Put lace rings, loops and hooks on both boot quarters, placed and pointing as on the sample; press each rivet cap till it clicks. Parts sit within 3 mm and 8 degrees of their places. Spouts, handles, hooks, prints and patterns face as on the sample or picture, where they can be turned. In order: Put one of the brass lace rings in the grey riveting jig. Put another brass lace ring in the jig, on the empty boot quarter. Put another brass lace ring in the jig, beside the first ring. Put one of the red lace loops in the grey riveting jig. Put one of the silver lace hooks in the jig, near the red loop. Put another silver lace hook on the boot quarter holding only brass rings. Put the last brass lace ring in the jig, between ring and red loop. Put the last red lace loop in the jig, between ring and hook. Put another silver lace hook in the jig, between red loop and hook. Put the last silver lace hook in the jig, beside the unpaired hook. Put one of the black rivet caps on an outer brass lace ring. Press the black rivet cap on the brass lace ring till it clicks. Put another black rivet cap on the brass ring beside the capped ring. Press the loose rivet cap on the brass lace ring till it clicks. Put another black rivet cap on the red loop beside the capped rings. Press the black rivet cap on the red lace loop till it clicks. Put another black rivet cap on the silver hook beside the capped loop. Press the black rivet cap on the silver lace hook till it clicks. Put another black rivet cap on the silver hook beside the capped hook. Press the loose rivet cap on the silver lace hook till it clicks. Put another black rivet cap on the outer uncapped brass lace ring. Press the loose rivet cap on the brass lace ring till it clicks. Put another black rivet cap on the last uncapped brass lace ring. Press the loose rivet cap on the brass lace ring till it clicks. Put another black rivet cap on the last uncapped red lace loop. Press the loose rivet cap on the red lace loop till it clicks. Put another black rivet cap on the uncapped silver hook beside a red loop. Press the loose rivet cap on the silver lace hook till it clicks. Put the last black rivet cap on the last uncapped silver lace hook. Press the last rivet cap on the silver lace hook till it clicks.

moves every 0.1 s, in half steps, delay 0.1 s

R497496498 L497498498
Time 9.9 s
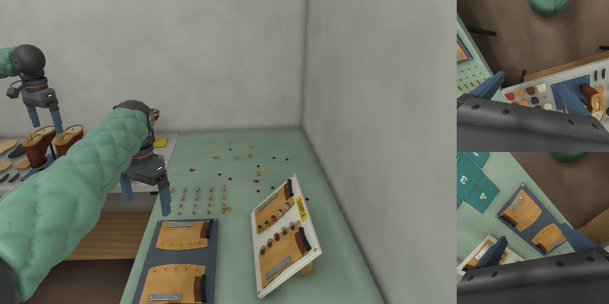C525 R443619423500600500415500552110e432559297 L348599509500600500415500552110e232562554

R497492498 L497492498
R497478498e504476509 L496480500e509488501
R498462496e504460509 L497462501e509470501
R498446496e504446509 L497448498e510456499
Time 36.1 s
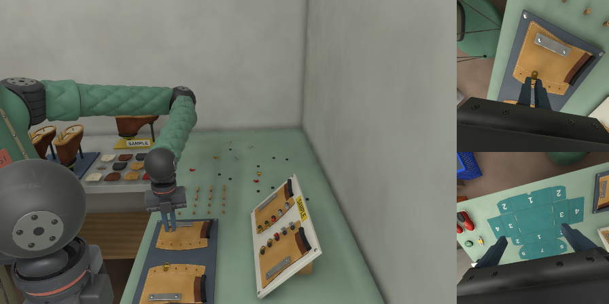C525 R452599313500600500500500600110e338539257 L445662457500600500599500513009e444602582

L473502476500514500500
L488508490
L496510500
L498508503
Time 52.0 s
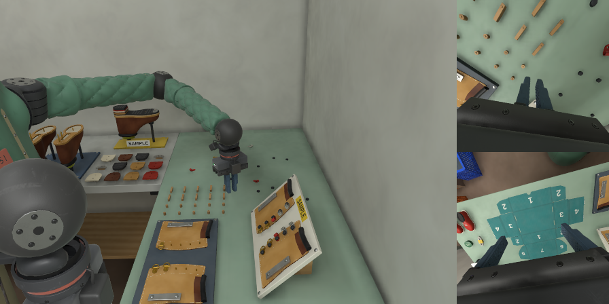C525 R452598313500600500500500600110e338539257 L494662512500600500587500549013e419593612

L568500609500482500500
L562500603501482498500
L558504596501482498500
L549512580501486498500
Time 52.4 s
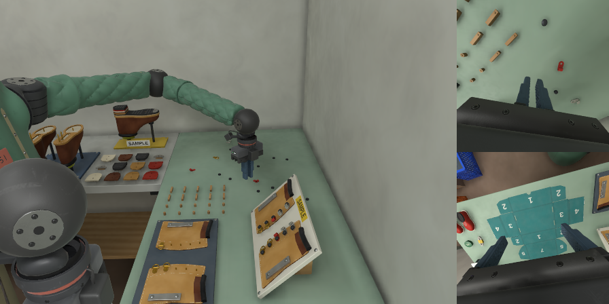C525 R452599313500600500500500600110e338539257 L508663534500600500579500561013e413591617

L536522563501492498500e505504496
L524528544501496498500
L513526525
L504522509500500500500
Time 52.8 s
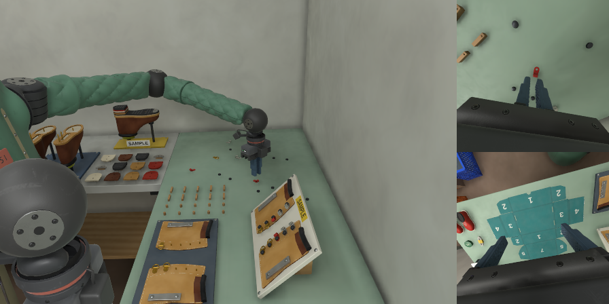C525 R452599313500600500500500600110e338539257 L515668546500600500576500565013e412592617

L501514503
L499506502
hold
hold
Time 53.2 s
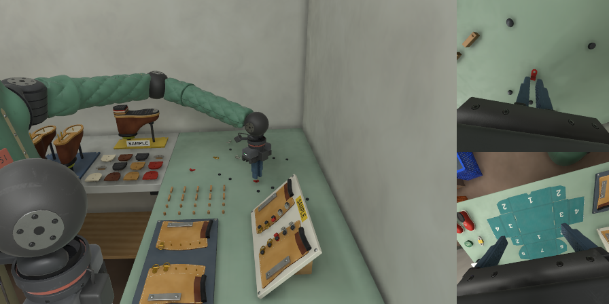C525 R452599313500600500500500600110e338539257 L516671547500600500576500565013e413593617

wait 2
L499506502500498500504
L499512502500496500500
L499516502
L499514502500498500500
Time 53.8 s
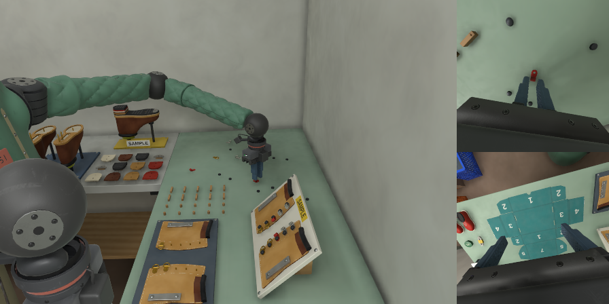C525 R452599313500600500500500600110e338539257 L516672547500600500575500566017e413594617

L496512502
L497506501
hold
L499498502
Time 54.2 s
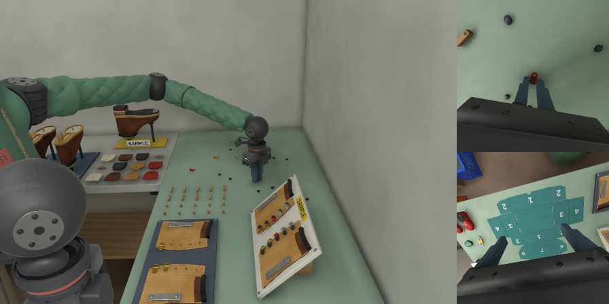C525 R452599313500600500500500600110e338539257 L516675547500600500575500567017e413595616

hold
hold
L497498501500500500483
hold
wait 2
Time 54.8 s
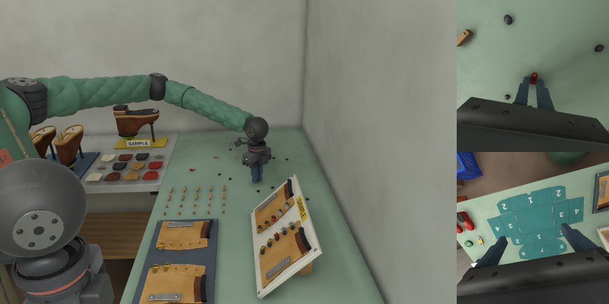C525 R452599313500600500500500600110e338539257 L516675547500600501575500567011e413595616

L499494502
L499482502
L497466498
L486454484500504500500
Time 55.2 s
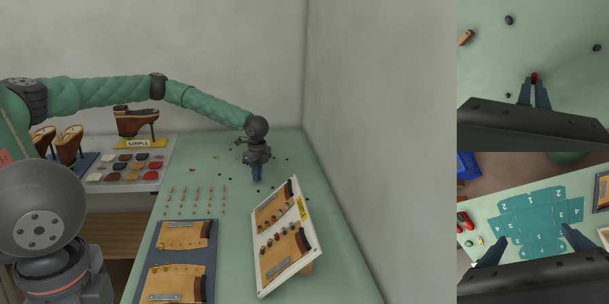C525 R452599313500600500500500600110e338539257 L516673547500600501575500567010e413595616

L475448465500508500500
L460454439500514500500e510486495
L446462416500518500500e515490491
L435480397500522500500e521498485
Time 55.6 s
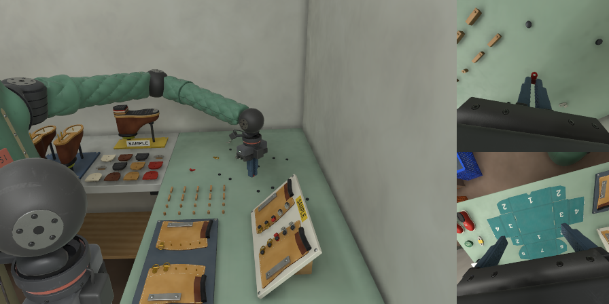C525 R452598313500600500500500600110e338539257 L510664537500600501579499561010e413592617

L430492390499524502500e528508478
L426496385499526502500e534512472
L427498387499526502500e540512466
L425500386500526500500e542516463
